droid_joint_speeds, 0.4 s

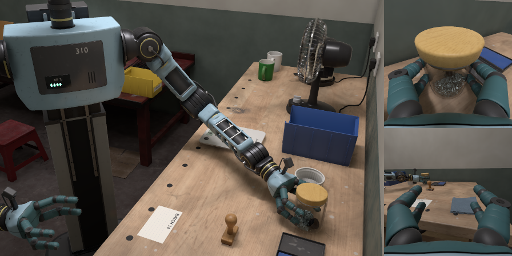R joints 52 58 -98 99 -127 -41 -84, 490 -94 916, 55 83 11, 84 -55 -1, 93, tips 19 -55 131, 19 54 131, -19 54 131, -19 -55 131. L joints 2 37 3 77 -164 8 -69, 606 519 846, 94 22 -26, 23 -97 0, 71, tips 19 43 131, 19 -44 131, -19 -44 131, -19 43 131. Torso joints 695. Camera 1196 -66 1527, -81 33 -49, 38 93 1

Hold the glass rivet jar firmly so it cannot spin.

[-0.04, 0.03, 0.09, 0.20, 0.23, 0.22, -0.13, 0.16, 0.000, 0.000, 0.000, 0.000, 0.000, 0.000, 0.000, 0.000, 0.000, 0.000, 0.000, 0.000, -0.08, -0.04, 0.13, 0.19, 0.20, 0.12, -0.27, 0.50, 0.000, 0.000, 0.000, 0.000, 0.000, 0.000, 0.000, 0.000, 0.000, 0.000, 0.000, 0.000, -0.001]
